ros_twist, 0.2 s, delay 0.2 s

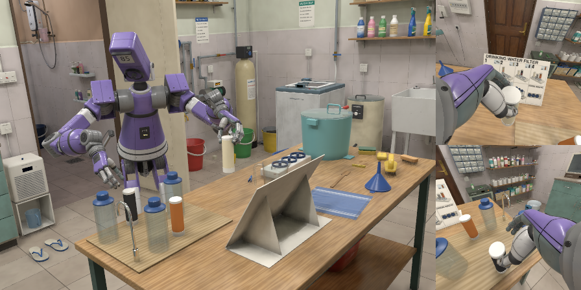R 586 -189 195, 20 53 -82, 94 -35 0, 66, tips 15 6 124, 24 88 125, 6 87 125, -10 40 66. L 659 249 315, 47 -39 -79, -64 -77 0, 41, tips 15 -17 124, 24 -72 126, 6 -73 125, -10 -42 56. Base. Camera 2091 -258 742, -91 29 -28, 32 95 -5

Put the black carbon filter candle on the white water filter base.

right_twist: {linear: {x: 0.007, y: 0.027, z: -0.048}, angular: {x: -0.08, y: 0.04, z: 0.00}}
right_gripper: {position: 0.066}
right_thumb: {thumb_x: 0.000, thumb_y: 0.000, thumb_z: 0.000}
right_index: {index_x: 0.000, index_y: 0.000, index_z: 0.000}
right_middle: {middle_x: 0.000, middle_y: 0.000, middle_z: 0.000}
right_ring: {ring_x: 0.000, ring_y: 0.000, ring_z: 0.000}
left_twist: {linear: {x: 0.000, y: 0.000, z: 0.000}, angular: {x: 0.00, y: 0.00, z: 0.00}}
left_gripper: {position: 0.026}
left_thumb: {thumb_x: 0.000, thumb_y: 0.000, thumb_z: 0.000}
left_index: {index_x: 0.000, index_y: 0.000, index_z: 0.000}
left_middle: {middle_x: 0.000, middle_y: 0.000, middle_z: 0.000}
left_ring: {ring_x: 0.000, ring_y: 0.000, ring_z: 0.000}
cmd_vel: {linear: {x: 0.000, y: 0.000}, angular: {z: 0.00}}
